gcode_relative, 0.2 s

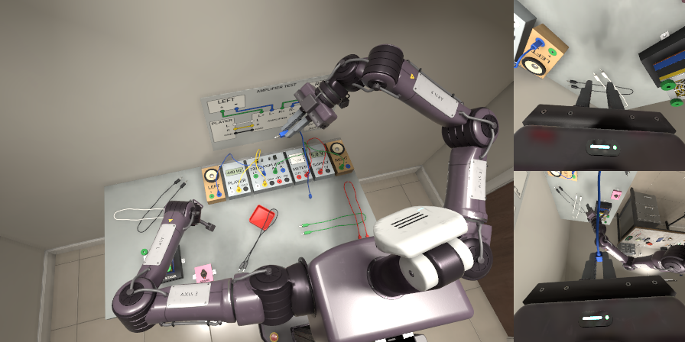R 458 96 1422, -18 72 -67, -95 -30 -7, 11. L 441 461 961, 32 20 -92, -71 70 -9, 27. Base. Camera 36 267 2067, 44 -9 -89, -19 -98 0

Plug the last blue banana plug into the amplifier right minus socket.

T1 G91 G1 X-0.7 Y-0.2 Z-0.1 A0.0 B0.0 C0.0 S0.0
M100 (base) -4.1 -32.9 0.0
